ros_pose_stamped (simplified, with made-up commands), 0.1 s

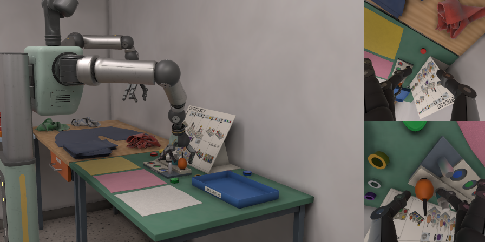R 567 -187 70, 26 23 -94, -66 75 0, 57, tips 0 -38 145, 23 102 129, 0 36 146, -23 101 130. L 573 278 306, 10 -20 -97, 91 42 1, 51, tips 0 35 145, 23 -102 129, 0 -34 147, -23 -102 129. Base. Camera -375 -1784 566, 50 85 -17, 86 -51 0
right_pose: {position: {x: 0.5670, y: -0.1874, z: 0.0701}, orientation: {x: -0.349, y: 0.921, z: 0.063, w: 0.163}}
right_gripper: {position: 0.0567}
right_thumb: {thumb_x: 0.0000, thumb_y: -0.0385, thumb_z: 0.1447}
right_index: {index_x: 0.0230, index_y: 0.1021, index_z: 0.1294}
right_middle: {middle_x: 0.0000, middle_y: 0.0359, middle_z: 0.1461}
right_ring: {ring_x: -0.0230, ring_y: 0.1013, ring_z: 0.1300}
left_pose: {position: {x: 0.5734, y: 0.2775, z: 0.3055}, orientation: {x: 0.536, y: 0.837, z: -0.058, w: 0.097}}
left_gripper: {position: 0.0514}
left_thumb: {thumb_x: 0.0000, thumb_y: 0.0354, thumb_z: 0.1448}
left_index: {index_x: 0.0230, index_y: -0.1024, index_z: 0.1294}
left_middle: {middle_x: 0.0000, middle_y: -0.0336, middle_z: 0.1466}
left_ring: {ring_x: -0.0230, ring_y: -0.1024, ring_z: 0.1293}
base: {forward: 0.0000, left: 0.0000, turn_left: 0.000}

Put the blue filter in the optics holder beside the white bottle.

right_pose: {position: {x: 0.5666, y: -0.1874, z: 0.0903}, orientation: {x: -0.348, y: 0.921, z: 0.064, w: 0.163}}
right_gripper: {position: 0.0503}
right_thumb: {thumb_x: 0.0000, thumb_y: -0.0345, thumb_z: 0.1447}
right_index: {index_x: 0.0230, index_y: 0.1021, index_z: 0.1304}
right_middle: {middle_x: 0.0000, middle_y: 0.0309, middle_z: 0.1461}
right_ring: {ring_x: -0.0230, ring_y: 0.1023, ring_z: 0.1301}
left_pose: {position: {x: 0.5732, y: 0.2777, z: 0.3056}, orientation: {x: 0.536, y: 0.837, z: -0.058, w: 0.097}}
left_gripper: {position: 0.0524}
left_thumb: {thumb_x: 0.0000, thumb_y: 0.0364, thumb_z: 0.1448}
left_index: {index_x: 0.0230, index_y: -0.1020, index_z: 0.1294}
left_middle: {middle_x: 0.0000, middle_y: -0.0334, middle_z: 0.1466}
base: {forward: 0.0001, left: 0.0000, turn_left: 0.000}
